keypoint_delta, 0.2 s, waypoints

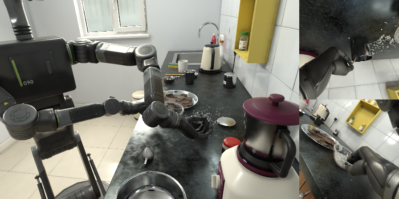R -10 451 792, 53 82 24, 74 -58 34, 0, tips 16 40 124, 21 54 125, 4 57 125, -12 63 121, -28 52 109. L 188 404 640, 88 -9 47, -23 -94 25, 0, tips 18 -41 124, 19 -54 121, 3 -49 118, -12 -73 122, -28 -75 109. Camera 1410, -3 42 91, 100 6 0

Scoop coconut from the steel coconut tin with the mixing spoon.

R500500500503497502496503499t504516493i498483492m500498499r500499500l500500500 L501498497500499498499499500t500477490i501511495m502507495r500500500l500499500
